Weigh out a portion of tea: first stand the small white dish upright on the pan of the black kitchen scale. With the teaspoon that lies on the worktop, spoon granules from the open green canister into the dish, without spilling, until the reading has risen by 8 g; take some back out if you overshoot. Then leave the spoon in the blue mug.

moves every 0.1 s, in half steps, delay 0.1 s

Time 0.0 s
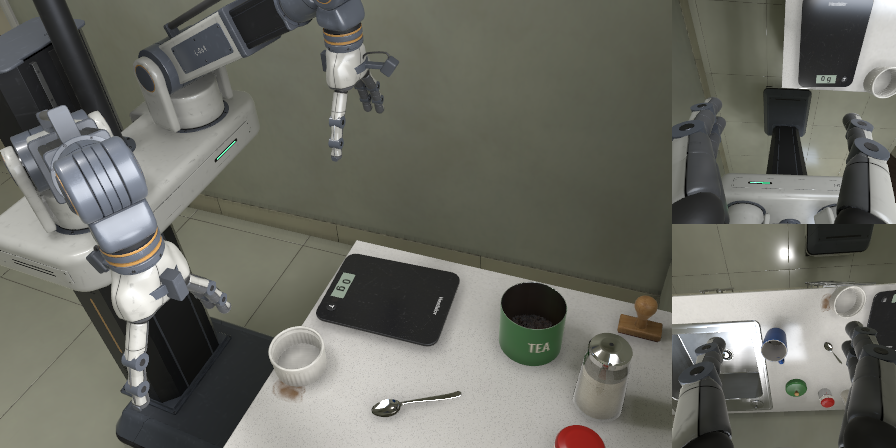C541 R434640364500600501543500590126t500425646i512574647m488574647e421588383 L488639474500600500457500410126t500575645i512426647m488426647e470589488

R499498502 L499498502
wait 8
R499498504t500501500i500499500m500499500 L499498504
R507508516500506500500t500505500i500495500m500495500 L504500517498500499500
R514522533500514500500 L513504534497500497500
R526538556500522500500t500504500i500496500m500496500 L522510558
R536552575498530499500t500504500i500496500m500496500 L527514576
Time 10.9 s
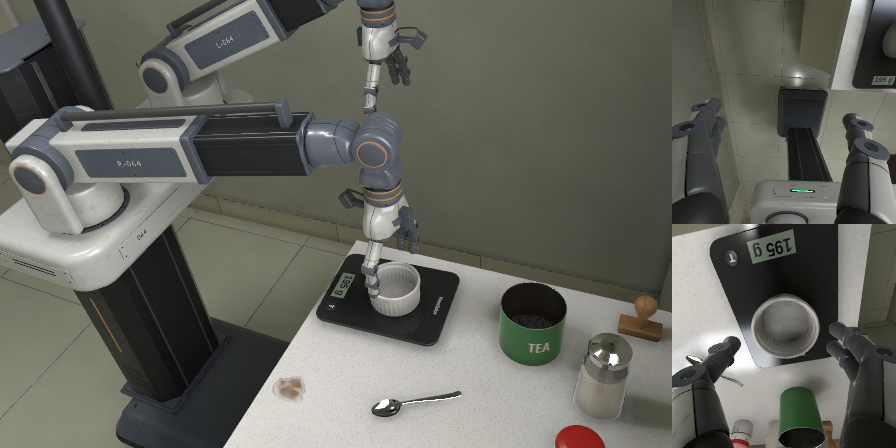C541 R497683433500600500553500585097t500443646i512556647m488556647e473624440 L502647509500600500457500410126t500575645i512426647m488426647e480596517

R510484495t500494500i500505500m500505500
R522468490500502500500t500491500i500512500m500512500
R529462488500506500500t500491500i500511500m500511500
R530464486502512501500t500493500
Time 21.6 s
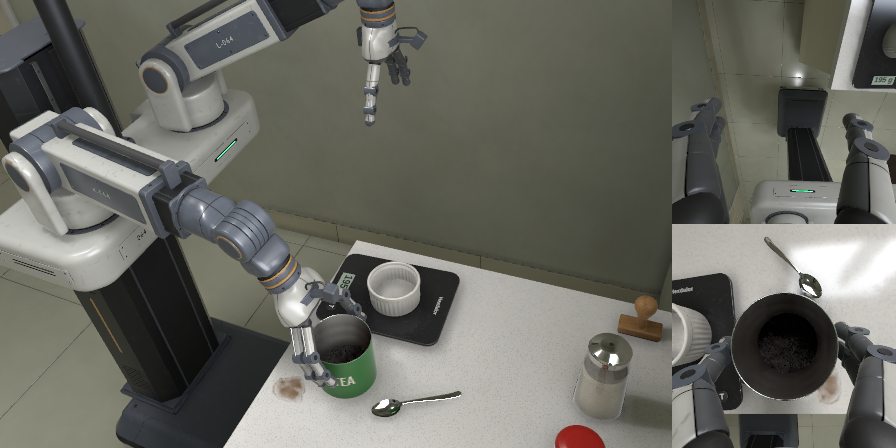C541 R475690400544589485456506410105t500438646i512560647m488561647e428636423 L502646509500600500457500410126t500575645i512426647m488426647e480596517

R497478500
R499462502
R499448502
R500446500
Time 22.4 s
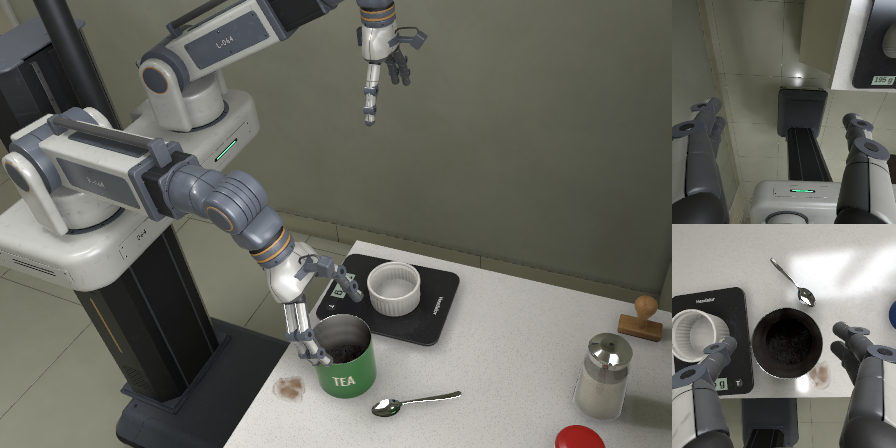C541 R475677400544589485456506410105t500438646i512560647m488561647e428626423 L502646509500600500457500410126t500575645i512426647m488426647e480596517

hold
R498498499500500503500t500501500
R503494497502498510500t500510500i500492500m500491500
R510490498505496515500t500512500i500489500m500488500
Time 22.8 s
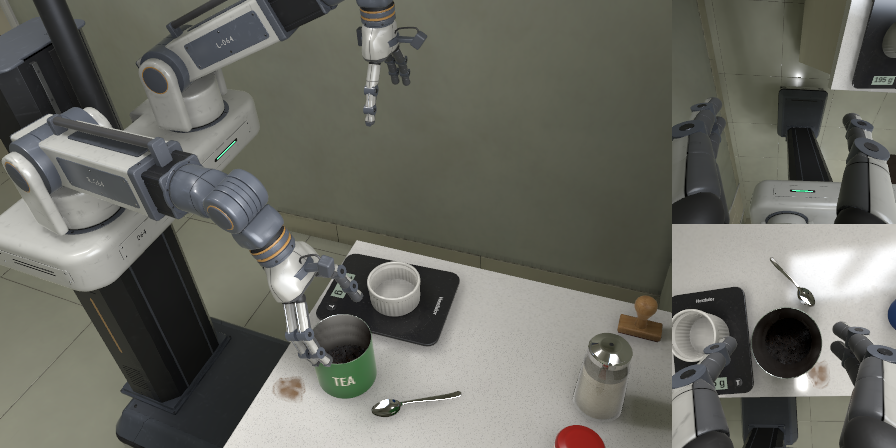C541 R475677399542590485456506410105t500438646i512560647m488561647e429625423 L502646509500600500457500410126t500575645i512426647m488426647e480596517

R518490494509492523500i500489500m500489500
R526492491508488528500t500506499i500489499m500489498
R537494487506484526500t500504499i500489494m500488493
R548498483506480521500t500504500i500489491m500488490
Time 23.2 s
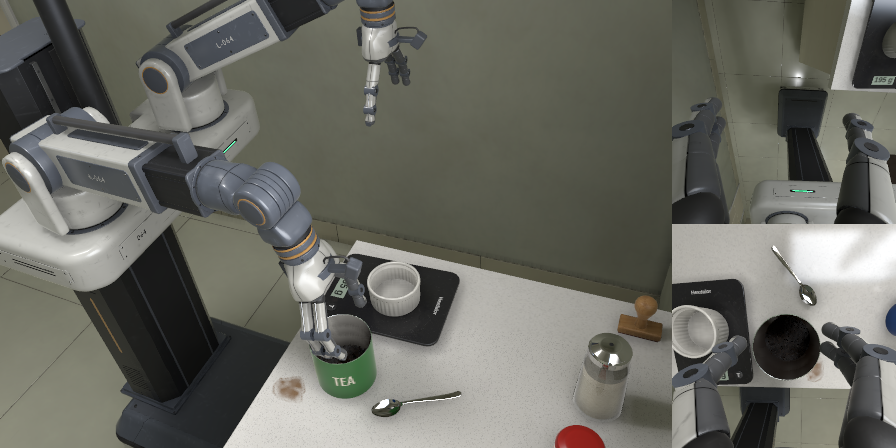C541 R480676398527596492462503407079t500450646i512547646m488546646e440621417 L502646509500600500457500410126t500575645i512426647m488426647e480596517

R555502482504476517500t500506497i500487485m500487486
R555506482503474515500t500508493i500489488m500489489
R555506482500474513500t500509491i500489493m500489494
R555508482499476510500t500512487i500490497m500490498
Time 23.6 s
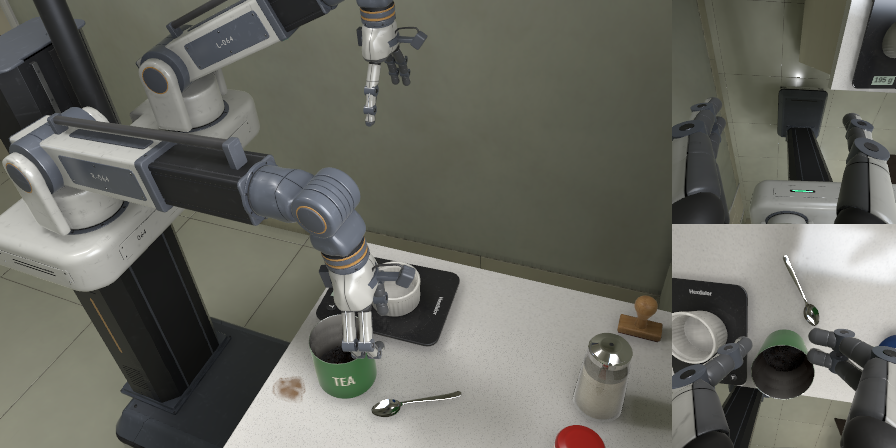C541 R491677394515599499479502402055t500458641i512530632m488530631e459619409 L502646509500600500457500410126t500575645i512426647m488426647e480596517

R555508482499476510500t500511490i500489500
R555508482499476510500t500509494i500495500m500495500
R555508482499476510500t500506498i500495500m500495500
R552510482498476509500t500505500
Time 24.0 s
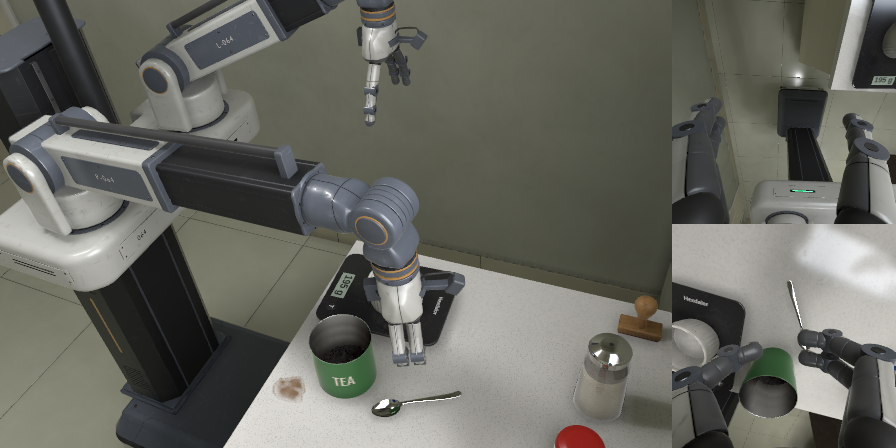C541 R504680390507600501497501400033t500471630i512521631m488521631e476620402 L502646509500600500457500410126t500575645i512426647m488426647e480596517

R543514487496480505500t500505500
R532518490494484500500i500500499m500500499
R522526493493486496500t500504498i500498499m500499499
R515536495494488495500t500503500i500499500m500500501
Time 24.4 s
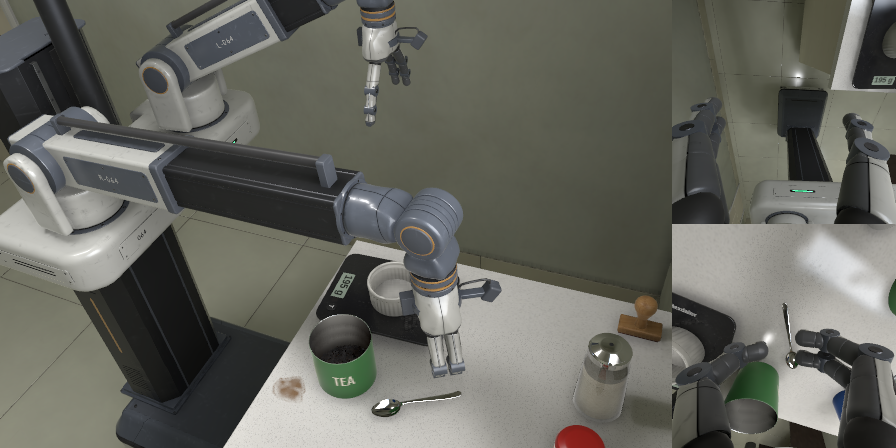C541 R513684386503600499511498401025t500476630i512519630m488519630e488623399 L502647509500600500457500410126t500575645i512426647m488426647e480596517

R507540498497492497500t500502499i500499500m500499500
R502538501498496499500t500504499i500497499m500496499
R499522502t500501500i500499500m500499500
Rt500501501i500501501m500501501
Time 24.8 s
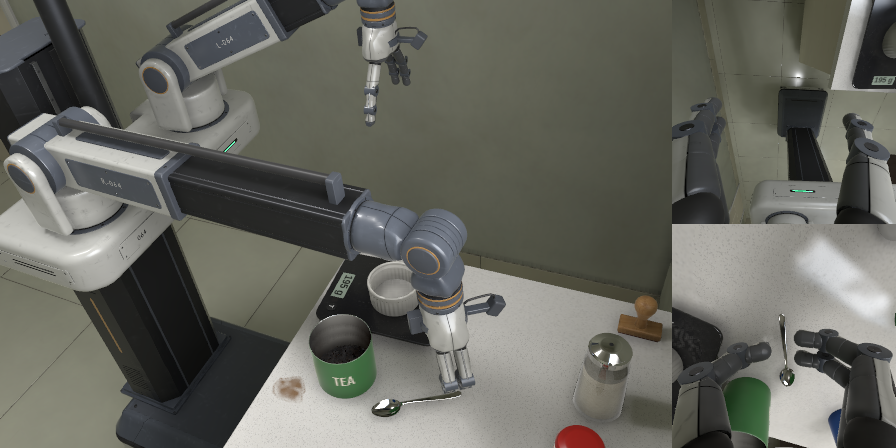C541 R514692386505600497516496401020t500480629i512517630m488517630e489631400 L502647509500600500457500410126t500575645i512426647m488426647e480596517

Rt500500501i500502501m500502501
hold
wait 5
R497508500500498500500
R497520500
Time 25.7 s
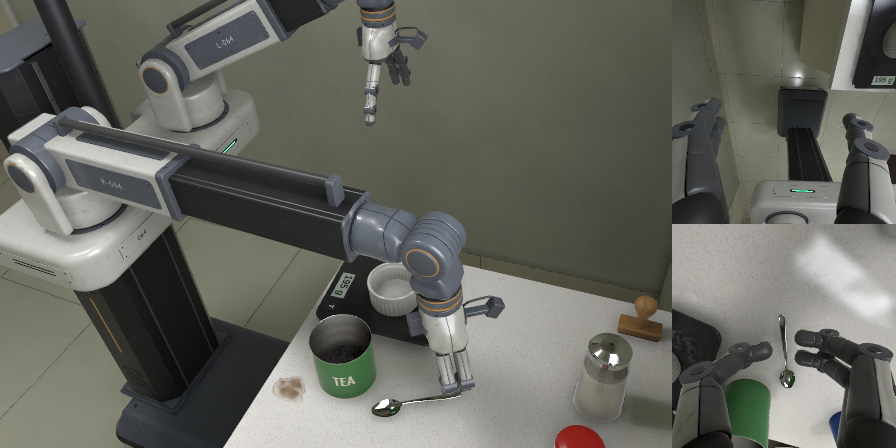C541 R514693386505600497516496401021t500480630i512518631m488518631e489632400 L502647509500600500457500410126t500575645i512426647m488426647e480596517

R497532500497498500500
R498538499496498502500
R497538500
R499534502500498500500
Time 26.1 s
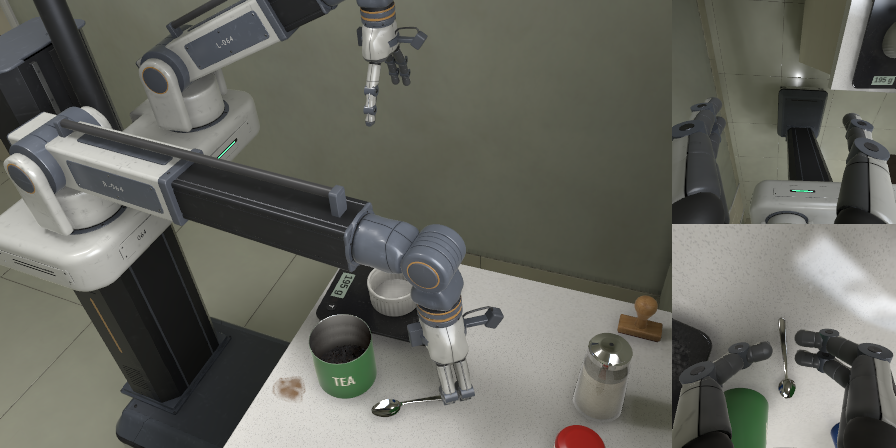C541 R514700386504600495518495402021t500480630i512518631m488518631e489637400 L502647509500600500457500410126t500575645i512426647m488426647e480596517

R497528503500498500500
R497518500
R497508500
hold
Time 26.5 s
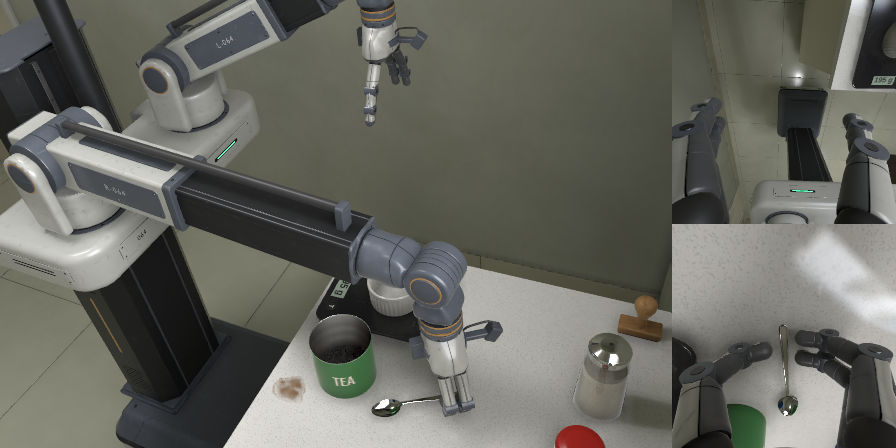C541 R514706386504600495519494402021t500480630i512518631m488518631e489643400 L502647509500600500457500410126t500575645i512426647m488426647e480596517

hold
hold
R499498502
R498502499498500499500
R498506499
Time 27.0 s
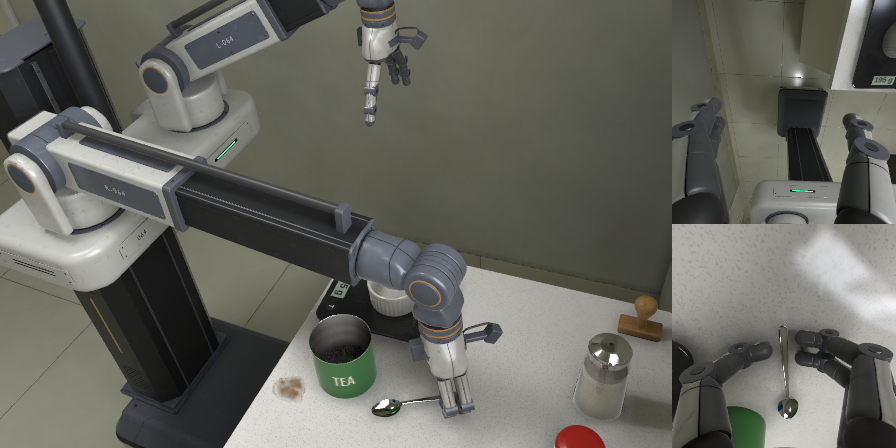C541 R514707386504600495519494402021t500480630i512518631m488518631e489644400 L502647509500600500457500410126t500575645i512426647m488426647e480596517

R497506500
R499506502
R499506502
R497496500
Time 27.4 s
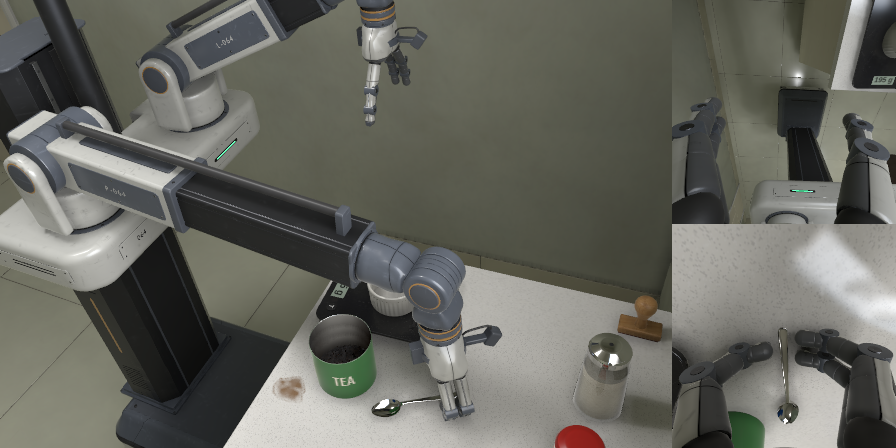C541 R514708385505600495519494402020t500481629i512518631m488518631e489645401 L502646509500600500457500410126t500575645i512426647m488426647e480596517

hold
hold
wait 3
Rt500506501i500495500m500495500
Rt500506500
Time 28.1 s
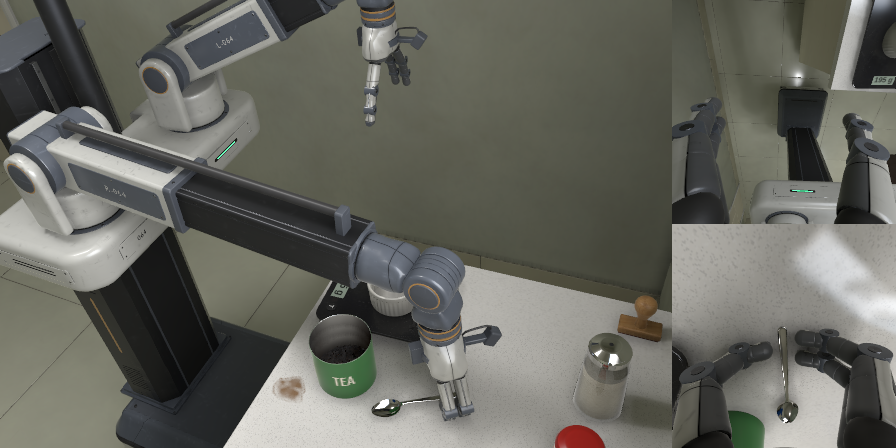C541 R514708385505600494519494402021t500480629i512518631m488518631e489645401 L502647509500600500457500410126t500575645i512426647m488426647e480596517

Ri500495500m500495500
R500498500t500503500i500495500m500495500
Rt500503500i500495500m500495500
Ri500495500m500495500
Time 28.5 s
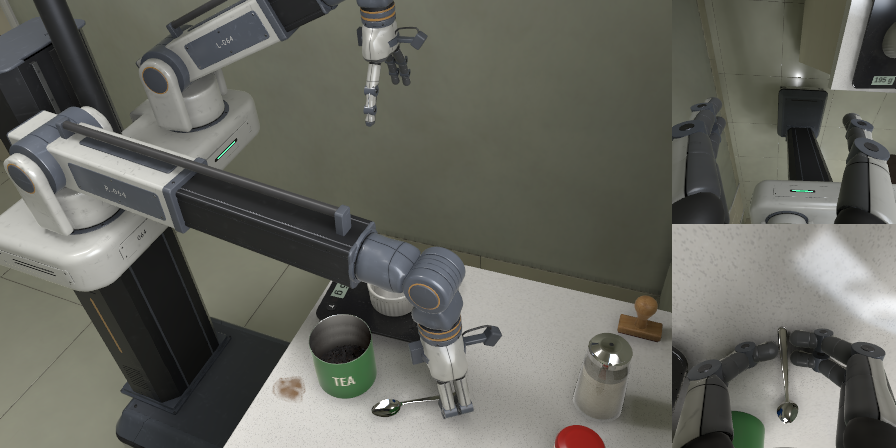C541 R514708385505600494519494402010t500486629i512513631m488513631e489645401 L502647509500600500457500410126t500575645i512426647m488426647e480596517

Rt500503500i500495500m500495500
Rt500504500i500495500m500495500
Rt500500499i500499499m500499499
R499500502t500502498i500498498m500498498
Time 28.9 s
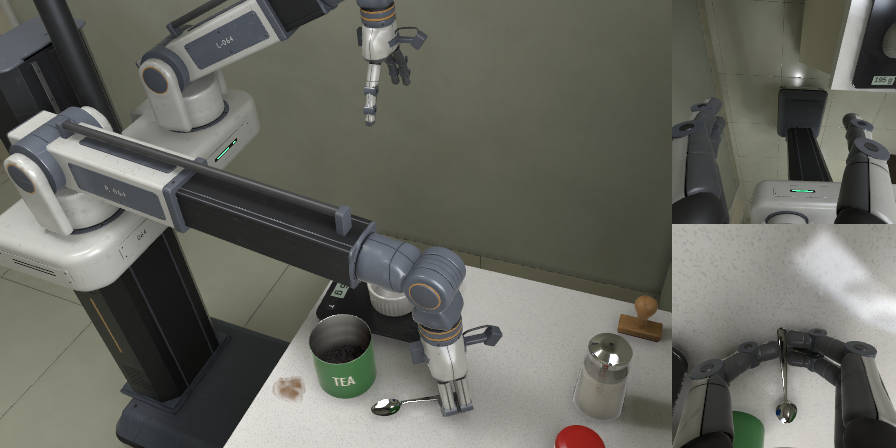C541 R514708385505600494519494402003t500488630i512508631m488508631e489645401 L502646509500600500457500410126t500575645i512426647m488426647e480596517

R499502502499502502500t500503497
Rt500504498i500497499m500497499
R499498502500500500500i500497499
R499500502
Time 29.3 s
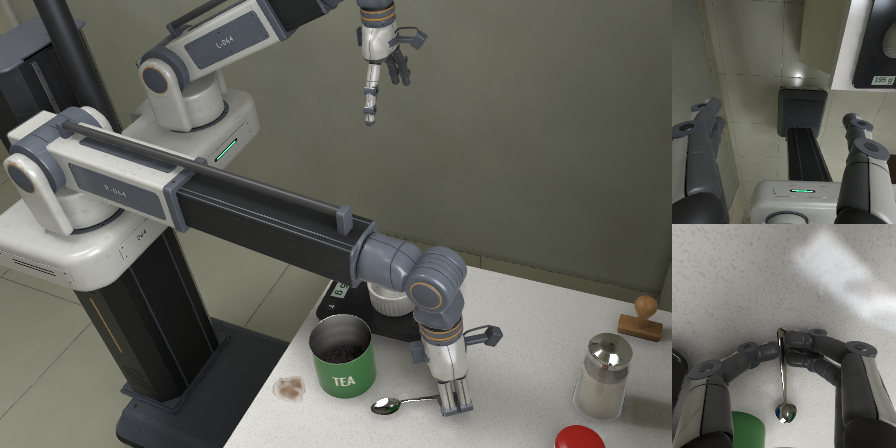C541 R514708385504600494518493402003t500488629i512509631m488508630e489645401 L502646509500600500457500410126t500575645i512426647m488426647e480596517

hold
hold
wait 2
R499494502
R497488500
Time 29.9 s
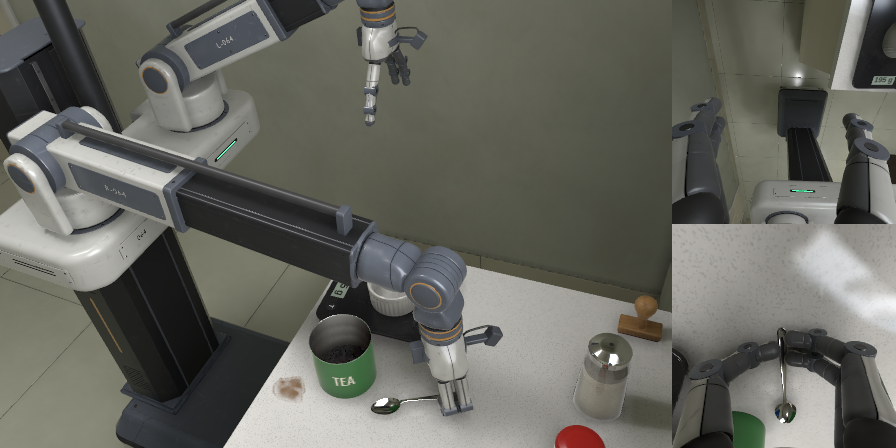C541 R514708385504600494518493402003t500488630i512509631m488508631e489645401 L502646509500600500457500410126t500575645i512426647m488426647e480596517

R497482500
R497478500
R499476502
R500476500
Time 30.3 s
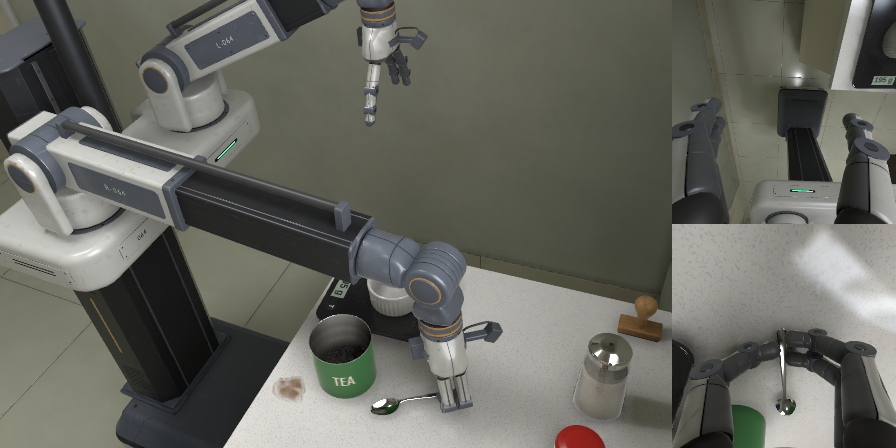C541 R514706385504600494518494402003t500488630i512508631m488508631e489643401 L502647509500600500457500410126t500575645i512426647m488426647e480596517

R499482502
hold
hold
hold
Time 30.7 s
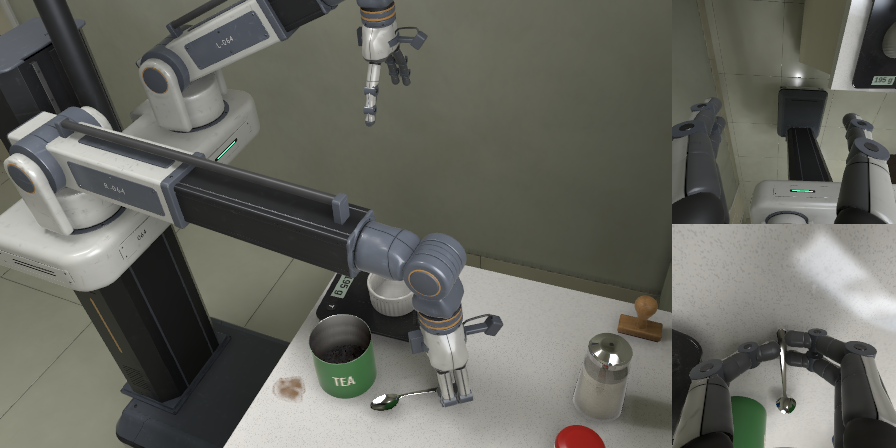C541 R514702385504600494518493402003t500488630i512508631m488508631e489640401 L502646509500600500457500410126t500575645i512426647m488426647e480596517

R497480500500500497500
R497456500500500494500
R497428500502500491500
R496408502503500487500
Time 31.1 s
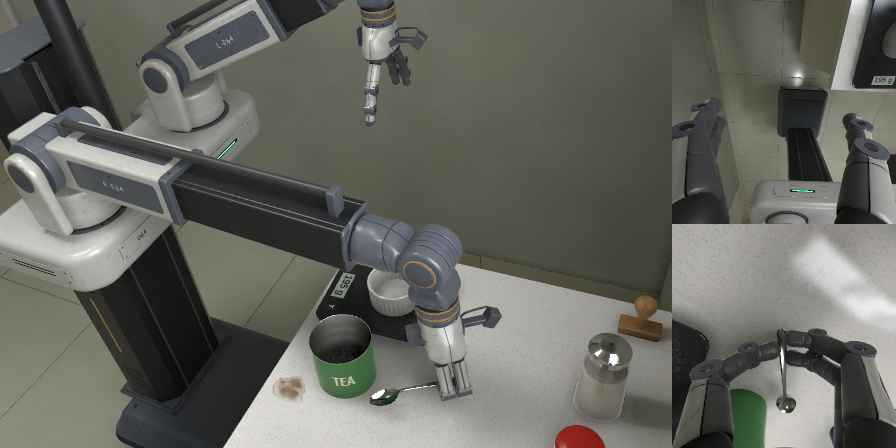C541 R514697385507600494518493402003t500488630i512508631m488508631e488637401 L502647509500600500457500410126t500575645i512426647m488426647e480596517

R493402505504498483500
R487404512507496480500
R475408523512492471500
R466414534518488460500
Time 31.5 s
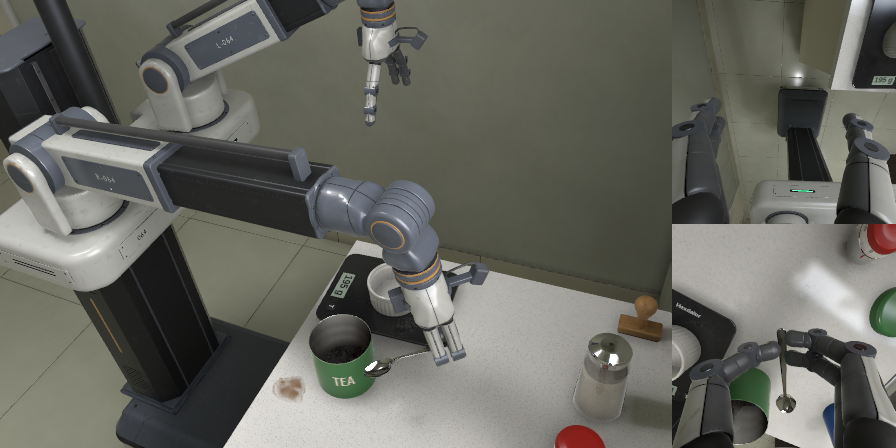C541 R513676387521598499520495402003t500488630i512508631m488508631e480621401 L502647509500600500457500410126t500575645i512426647m488426647e480596517

R458424540522484456500
R451436542524482457500
R448448540524480457500
R445456537525478456500
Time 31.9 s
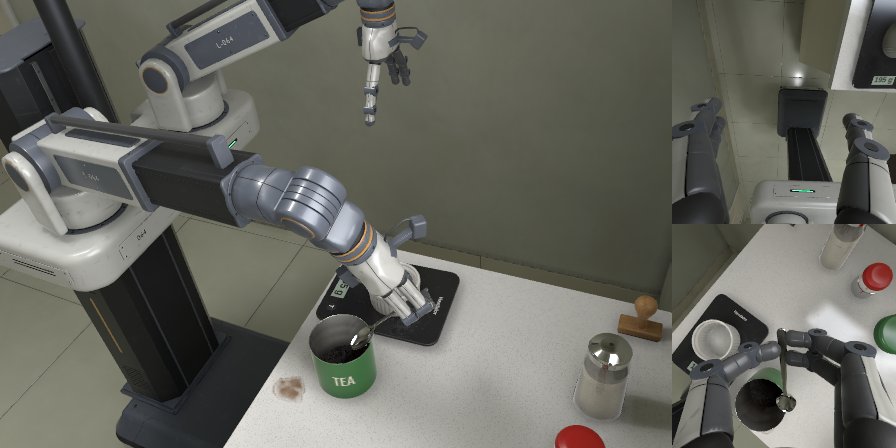C541 R504661396549585518531502405003t500488630i512508631m488508631e457613400 L502646509500600500457500410126t500575645i512426647m488426647e480596517

R443460533526478457500
R444466528525480458500
R449474520521484463500
R457484510519486469500
